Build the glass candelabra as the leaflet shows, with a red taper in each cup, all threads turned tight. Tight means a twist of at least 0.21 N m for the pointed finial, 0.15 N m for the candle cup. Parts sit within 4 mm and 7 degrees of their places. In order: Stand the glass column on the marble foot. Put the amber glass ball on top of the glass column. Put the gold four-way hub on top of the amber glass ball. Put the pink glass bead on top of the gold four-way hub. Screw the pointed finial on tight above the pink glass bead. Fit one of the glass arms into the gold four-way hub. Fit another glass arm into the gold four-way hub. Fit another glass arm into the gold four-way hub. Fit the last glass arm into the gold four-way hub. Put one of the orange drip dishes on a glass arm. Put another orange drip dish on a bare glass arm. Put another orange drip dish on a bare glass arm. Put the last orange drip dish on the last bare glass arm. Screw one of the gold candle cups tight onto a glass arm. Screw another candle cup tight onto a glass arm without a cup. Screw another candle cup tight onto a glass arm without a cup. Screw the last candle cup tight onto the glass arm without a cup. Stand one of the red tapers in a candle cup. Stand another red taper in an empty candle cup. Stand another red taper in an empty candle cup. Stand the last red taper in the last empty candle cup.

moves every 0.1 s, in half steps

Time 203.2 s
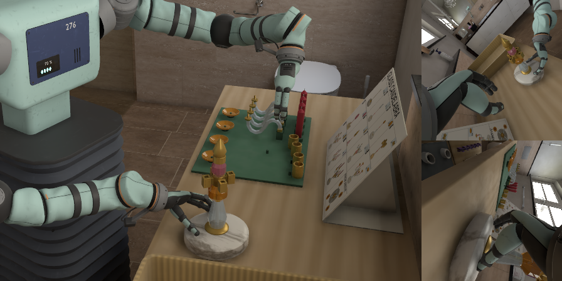C529 R499695509574558467545493589079t503494603i513587604m503585605e398651464 L544638542499600499508501600026t512480604i520441605m506441605e511615623

L535512556500462500500
L533510555500462500500
L529508557500464500500
L527508561502464499500
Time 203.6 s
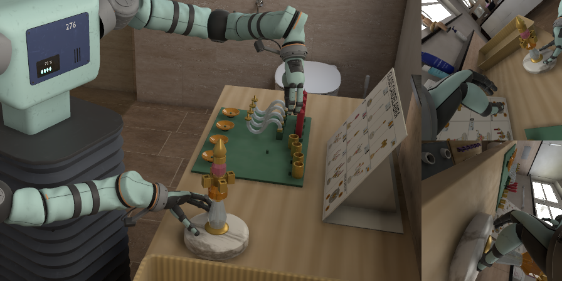C529 R499695509574558467545493589079t503494603i513587604m503585605e398651463 L552641554499600498479502598026t512480604i520441605m506441605e508615635

L525506561502464499500
L522504561500464500500
L521504563500462500500
L519502564501462502500e477490543
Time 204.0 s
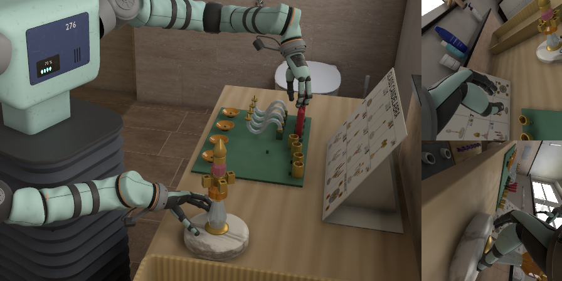C529 R499695509574558467545493589079t503494603i513587604m503585605e398651463 L557642569500600498452502588026t512480604i520441605m506441605e503612646

L518502562501464502500
L520502562500464500500
L519502564500462500500
L519502564502462499500
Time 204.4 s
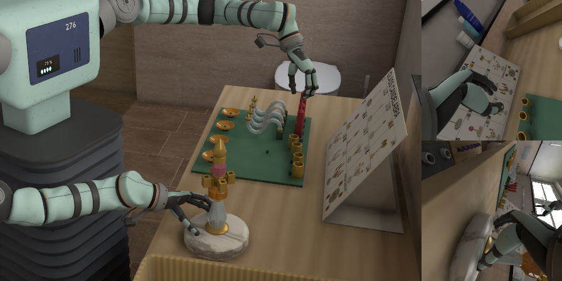C529 R499695509574558467545492589079t503494603i513587604m503585605e398651463 L562643583499600497429501571026t512480604i520441605m506441605e498609655

L518502562502464499500
L516504562500464500500
L515504560500464500500
L514504558500464500500
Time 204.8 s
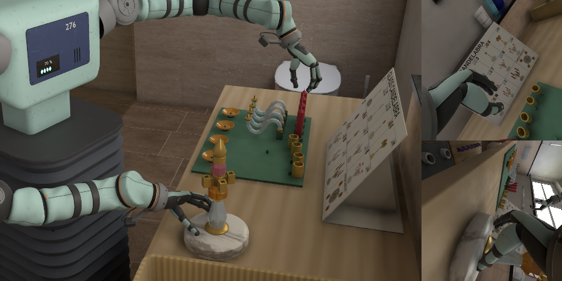C529 R499695509574558467545492589079t503494603i513587604m503585605e398651463 L566645597500600497413502548026t512480604i520441605m506441605e493604662

L511506557500462500500
L509508556502462499500
L507508553502464499500
L505508549500464500500
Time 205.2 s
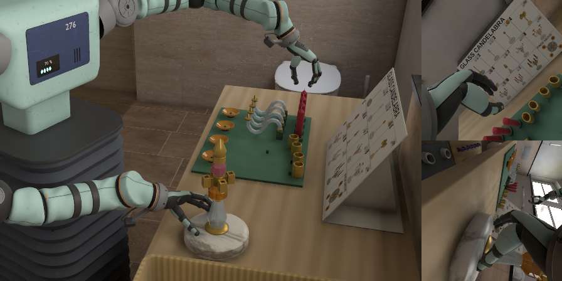C529 R499695509574558467545492589079t503494603i513587604m503585605e398651463 L568647610501600497402502522026t512480604i520441605m506441605e490599666

L502510548500462500500
L500512549503462501500
L499514546503464501500
L498514544500464500500
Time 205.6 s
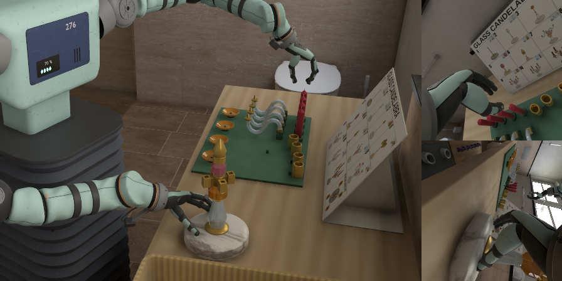C529 R499695509574558467545492589079t503494603i513587604m503585605e398651463 L569650621501600497400501493026t512480604i520441605m506441605e488596667

L495514543500464500500e494502505
L492516542500462500500
L491518540500462500500
L491516540502464499500
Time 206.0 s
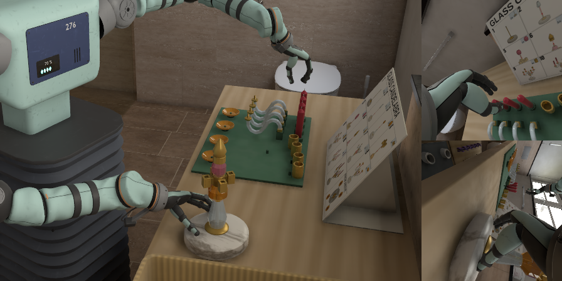C529 R499695509574558467545492589079t503494603i513587604m503585605e398651463 L568654631502600497406501465026t512480604i520441605m506441605e486596669

L493516539502464499500
L493516539500462500500
L491516540500462500500
L491518540500464500500
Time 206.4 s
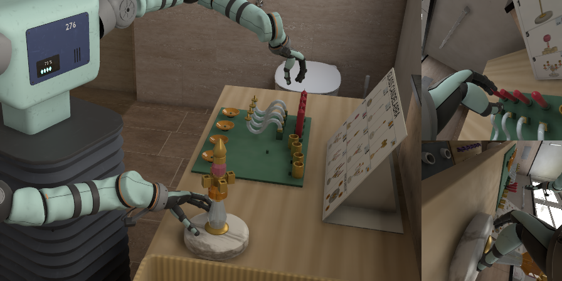C529 R499695509574558467545492589079t503494603i513587604m503585605e398651463 L566658640503600497420501440026t512480604i520441605m506441605e486597669

L493516539500464500500
L494516541500462500500
L491516540501464502500
L491516540503464501500
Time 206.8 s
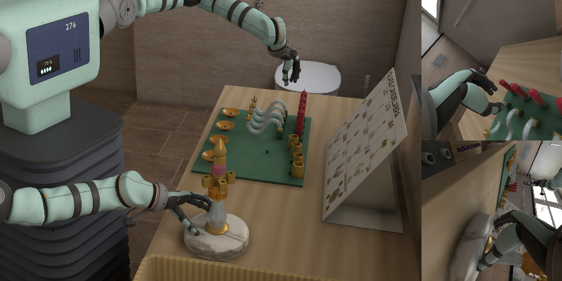C529 R499695509574558467545492589079t503494603i513587604m503585605e398651463 L565663649504600498440500420026t512480604i520441605m506441605e487600668

L493516539502462499500
L493516539500462500500
L493516539500466500500
L492516538502468499500
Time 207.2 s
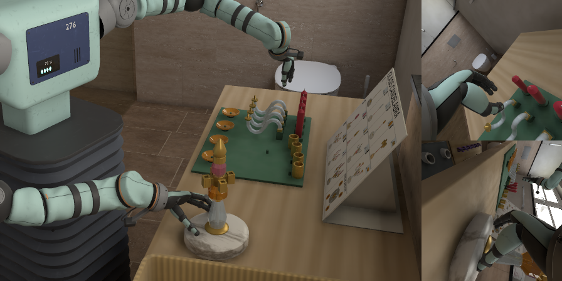C529 R499695509574558467545492589079t503494603i513587604m503585605e398651463 L564667659504600499464500407026t512480604i520441605m506441605e488603667

L494522528500474500500
L496528518500482500500
L497530508
L498526501502498499500
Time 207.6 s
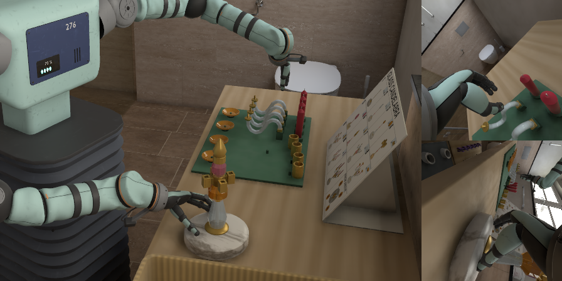C529 R499695509574558467545493589079t503494603i513587604m503585605e398651463 L563673663504600499478500402026t512480604i520441605m506441605e488608666

L499512498
L499502498500500500500
hold
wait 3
L499496498
